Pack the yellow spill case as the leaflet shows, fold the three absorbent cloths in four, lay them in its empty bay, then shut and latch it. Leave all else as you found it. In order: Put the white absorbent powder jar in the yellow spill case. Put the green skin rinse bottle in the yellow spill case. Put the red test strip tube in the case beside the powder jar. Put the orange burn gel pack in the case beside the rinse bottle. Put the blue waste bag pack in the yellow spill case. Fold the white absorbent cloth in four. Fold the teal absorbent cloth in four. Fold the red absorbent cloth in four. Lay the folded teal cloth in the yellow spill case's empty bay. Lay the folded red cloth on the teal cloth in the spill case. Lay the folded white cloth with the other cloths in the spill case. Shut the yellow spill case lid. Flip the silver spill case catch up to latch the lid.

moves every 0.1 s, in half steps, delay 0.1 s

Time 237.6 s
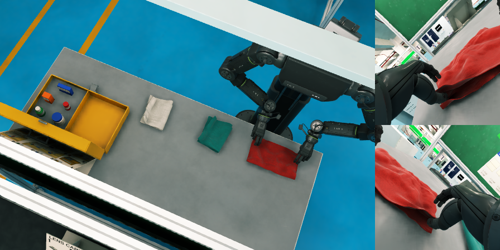C568 R632965413487591460471458414037t512514604i520564605m505564605r492534555l482533550e588898484 L684965389479591463543542580036t513485604i520436605m506436605r491466555l482467550e757888401

R495478535504496499500 L538478515505506496500e546468519
R496464524510488497500 L535464505509512492500
R498450510519480495500 L529450495517520489500
R498440501526472494500 L524440491521528485500
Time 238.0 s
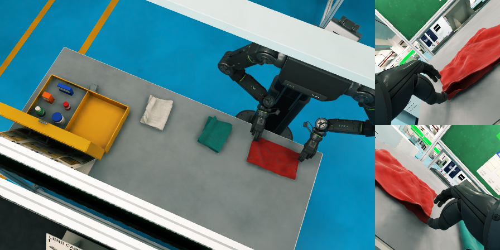C568 R631962419488592462473460413037t512514604i520564605m505564605r492534555l482533550e585895490 L690962392480592465546540580036t513485604i520436605m506437605r491466555l482467550e764884404

R500440497526466494500 L514440489521534485500
R503446495525464496500 L507446492520536486500
R511454494522464498500 L500454490517536486500
R517458489520464499500 L494458487514536486500
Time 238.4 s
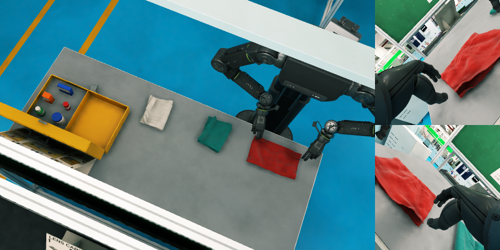C568 R632954419496596473487473405037t512514604i520564605m505564605r492534555l482533550e576890490 L693954390483596479561527575036t513485604i520436605m506437605r491466555l482467550e771872397

R523462484520462499500 L489460480513538487500
R531464478517462499500 L486462476513538487500
R537466473518460501500 L483466470513540487500
R543468470517460502500 L480468465510540487500
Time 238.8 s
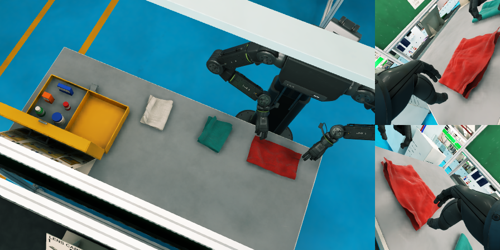C568 R635948417500599484506484402037t512514604i520564605m505564605r492534555l482533550e571887485 L692948388488599489576516563036t513485604i520436605m506437605r491466555l482467550e774864391

R550472467517458502500e491510419 L476472460508542488500
R555474463515456503500 L470474457507542487500
R560478459514454504500 L467478452506544488500
R561482458514454504500 L465482451506544488500
